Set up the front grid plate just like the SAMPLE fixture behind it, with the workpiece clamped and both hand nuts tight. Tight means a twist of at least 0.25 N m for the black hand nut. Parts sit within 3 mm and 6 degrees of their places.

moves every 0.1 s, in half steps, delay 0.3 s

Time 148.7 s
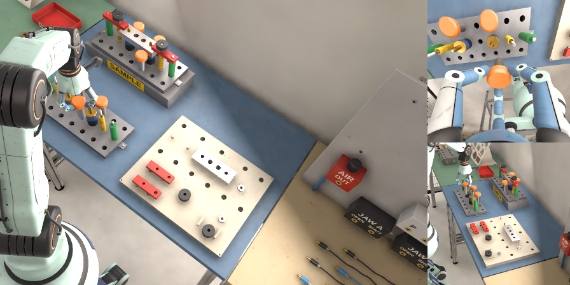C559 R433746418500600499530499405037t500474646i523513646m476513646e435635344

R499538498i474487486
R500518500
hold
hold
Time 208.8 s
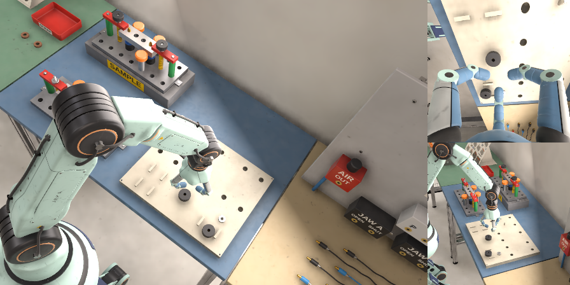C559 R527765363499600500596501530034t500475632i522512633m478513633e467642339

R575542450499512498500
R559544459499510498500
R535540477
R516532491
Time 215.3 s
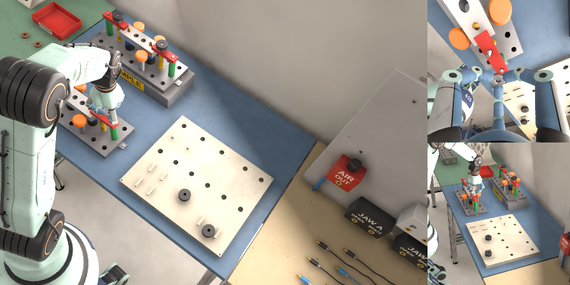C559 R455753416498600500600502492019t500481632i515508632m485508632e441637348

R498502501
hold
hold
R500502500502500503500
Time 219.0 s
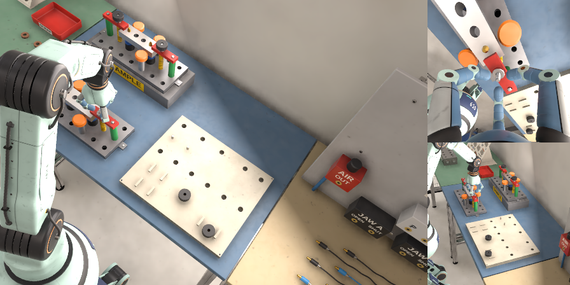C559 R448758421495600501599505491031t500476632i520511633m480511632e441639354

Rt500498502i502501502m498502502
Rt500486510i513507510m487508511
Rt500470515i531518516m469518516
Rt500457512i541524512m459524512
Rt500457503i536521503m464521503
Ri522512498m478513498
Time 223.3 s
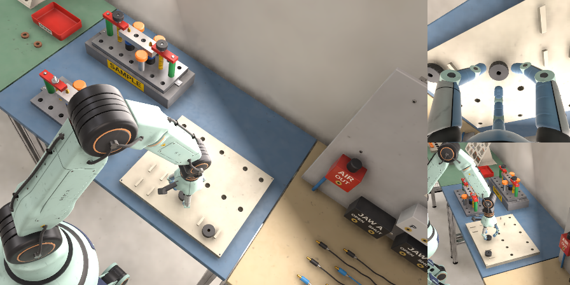C559 R521778363500600500496500600052t500466647i529517647m471517647e472645342

R500508500
hold
hold
hold
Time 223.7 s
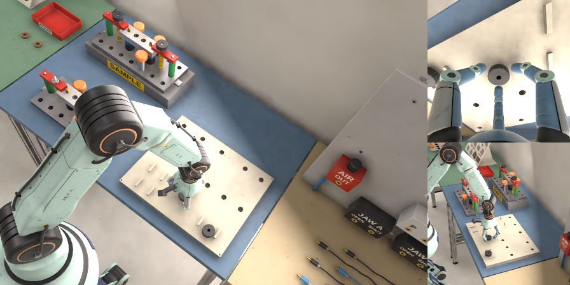C559 R521782363500600500496500600052t500466647i529517647m471517647e474647343

Rt500506500i496498500m505498500
hold
Rt500506500i496497500m505497500
Rt500506500i496497500m504497500
Rt500506500i496498500m504497500
Rt500506500i495498500m505497500
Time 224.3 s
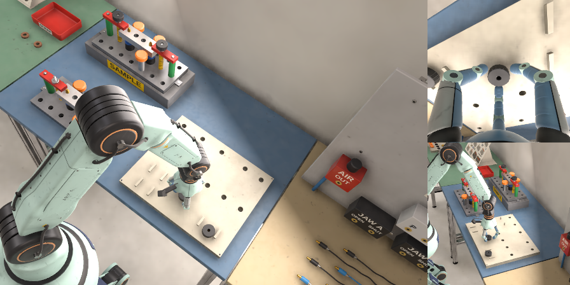C559 R521782363500600500496500600044t500471647i527515647m474515647e475647343

Rt500501500i499500500m501499500
Rt500507497i492495496m508495496
Rt500513494i484490492m516491492
Rt500517492i479487489m521488489
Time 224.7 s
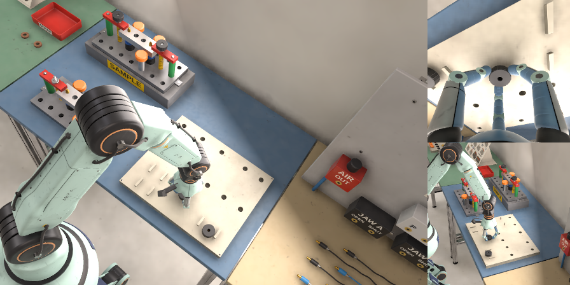C559 R521782363500600500496500600035t500476647i523514647m478513647e475647343

hold
hold
R500498500m520490490
R500492500
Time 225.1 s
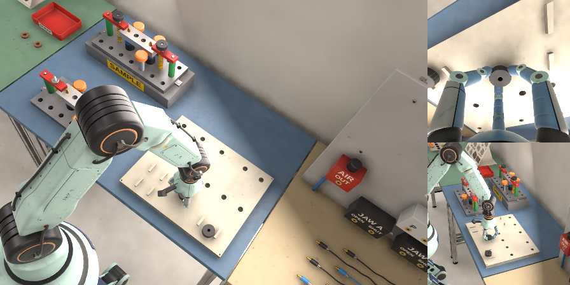C559 R521782363500600500496500600032t500478646i522513646m479512646e475647343

R500484500
R500478500
R500476500
R500480500
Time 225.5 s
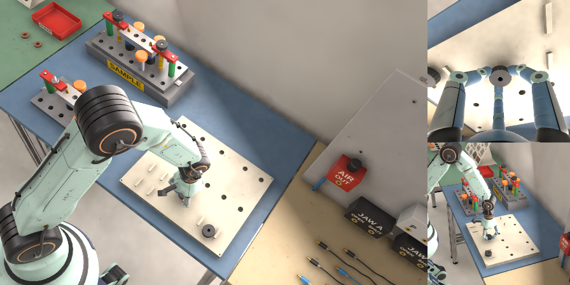C559 R521781363500600500496500600032t500478646i522513646m479512646e474647343

R500486500
hold
hold
hold
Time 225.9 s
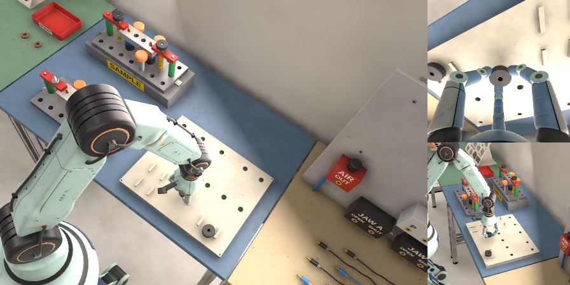C559 R521777363500600500496500600032t500478646i522513646m479512646e472645341

R492480506500494500500
R479458515500488500500
R457448533500474500500
R437450547501462502500
R425456557501454502500
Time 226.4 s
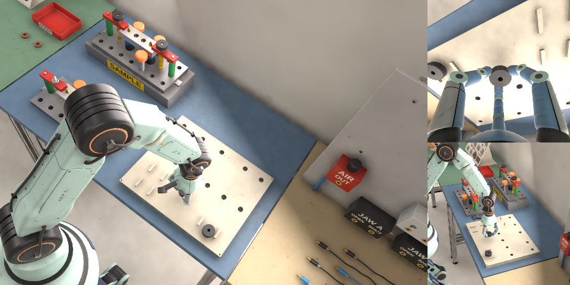C559 R520775363500600500495500600032t500478646i522513646m479512646e470644341

R421464561498450501500
R419470562498448501500
R418472565501448502500t500515493m521491490
R419476562501450502500
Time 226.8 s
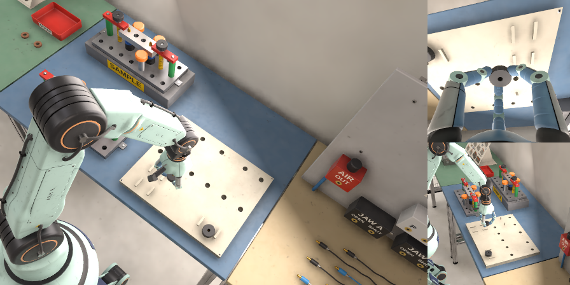C559 R508764373500600500470500595032t500478646i522513646m479512646e458638339

R419478562500448503500
R417478563500448503500
R417478563501448502500
R417476563501448502500
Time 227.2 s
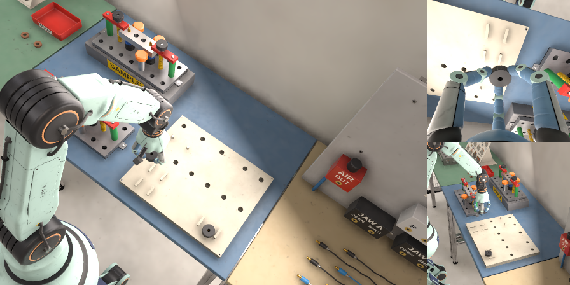C559 R491758386501600499436501577032t500478646i522513646m480512646e448635339

R420478564500448503500
R418478565500448503500
R417478566501448502500
R417478563501448502500
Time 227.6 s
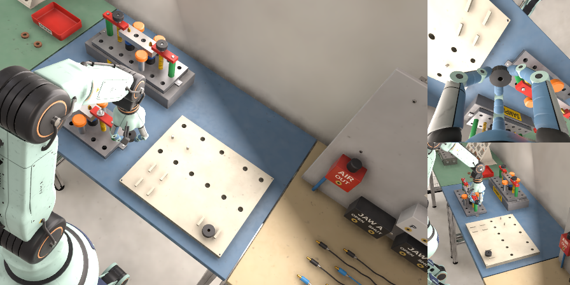C559 R473753400501600499411501546032t500478646i523513646m480512646e443634340

R417476563500448503500
R418476565500448503500
R418478565501448502500
R417478563501448502500
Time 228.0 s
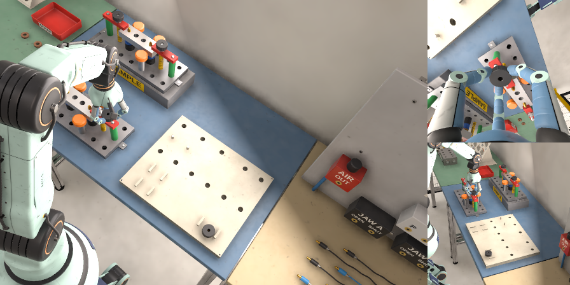C559 R455748414501600498400501508032t500478646i523513646m480512646e440635344

R417478563501448502500
R416482564500448503500
R420486564500450503500
R420494564501448502500
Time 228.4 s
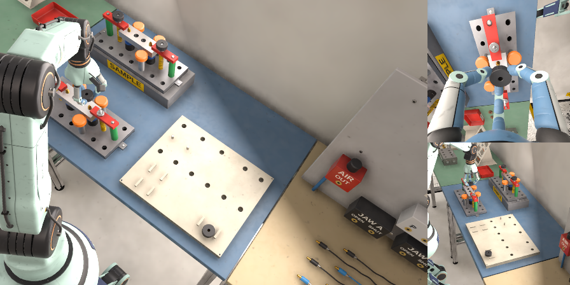C559 R437743428501600498405501470032t500478646i523513646m480512646e436638352

R419504562501448502500
R432522550501460502500
R450538537501470502500
R473540521501482502500
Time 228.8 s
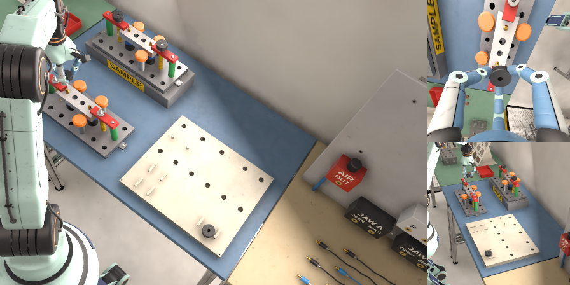C559 R419740442501600498424500435032t500478646i523513646m480512646e430644363

R491530509
R500516500
hold
hold
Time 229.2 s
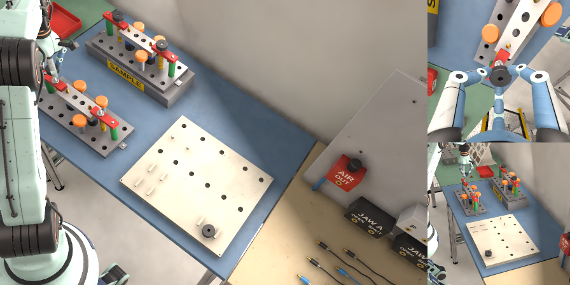C559 R408747450501600498442499419032t500478646i523513646m480512646e424650372

hold
R498502501
R497506502500500497500
R498514501
R500520500
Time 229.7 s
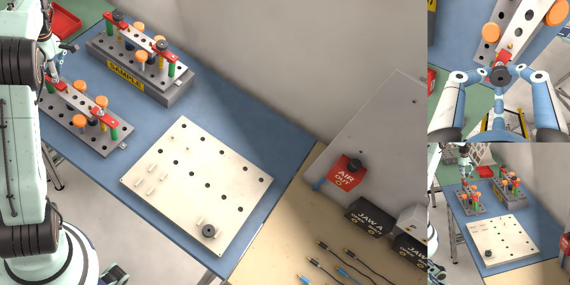C559 R408749450501600499442499419032t500478646i523513646m480512646e424651373

R500518500
R500514500
R500514500
R500514500
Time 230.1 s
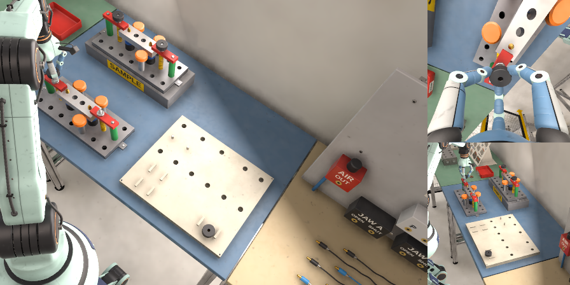C559 R407751451502600499442500419032t500478646i523513646m480512646e424652374

R500510500
R500506500
hold
hold
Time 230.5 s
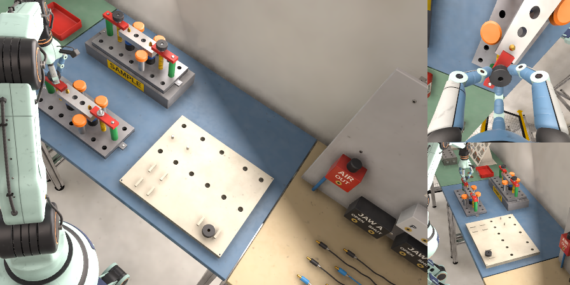C559 R407755451502600499442500419032t500478646i523513646m480512646e424653375

R501502502500530500500
R503502500500562500500
R503500500500584500500
R503502500500600500500
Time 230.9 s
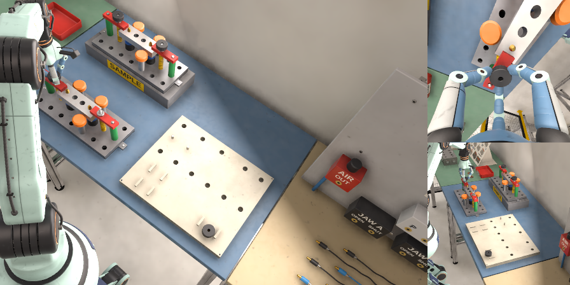C559 R407755451502600499440500420032t500478646i523513646m480513646e424653375

R503502500500602500500
R504502499500606500500t501514494i477490489m518489490
R503502498500606500500
R502500499500606500500
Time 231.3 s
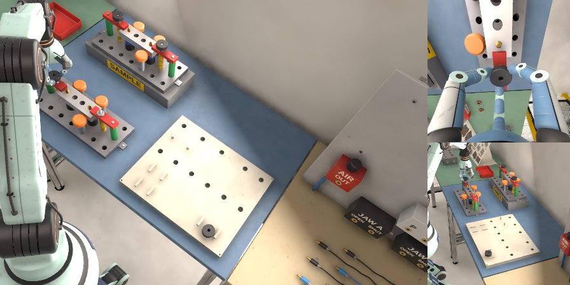C559 R408755451500600498403500474032t500478646i524512646m481513646e424653375

R502502499500602500500
R502502499500606500500
R500500500500606500500
R500500500500606500500t501514494m517489491
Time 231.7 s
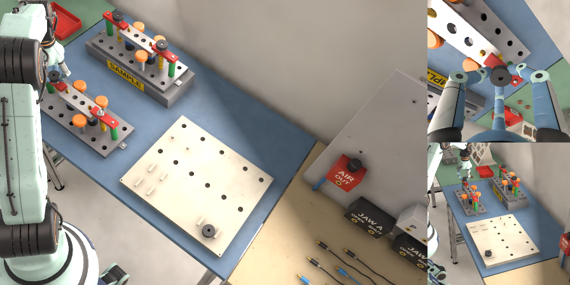C559 R408755450499600498413500550032t500478646i524512646m481513646e425653375

R500502500500606500500
R500502500500604500500
R500500500500606500500t501514494i476491489m517489491
R498502501500606500500
